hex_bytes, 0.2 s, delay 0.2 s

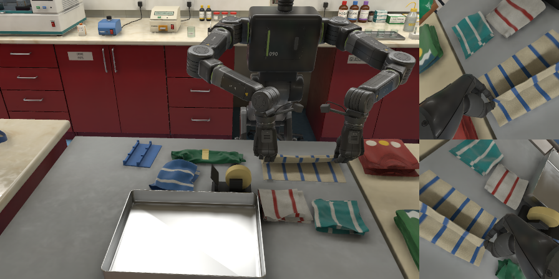R 203 674 1026, 9 87 49, -3 50 -87, 0, tips 15 42 123, 17 54 125, 7 45 63, -10 43 56, -22 42 51. L 435 675 1020, -5 87 50, 4 -50 87, 0, tips 16 -40 124, 18 -54 125, 6 -45 62, -10 -43 56, -22 -42 51. Base. Camera 1520, 0 51 86, 100 0 0

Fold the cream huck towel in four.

80B87280485780B7FDFFF80080080080080080080080080080080080080080080080179A8077AF80E800FFF800800800800800800800800800800800800800800800800800800
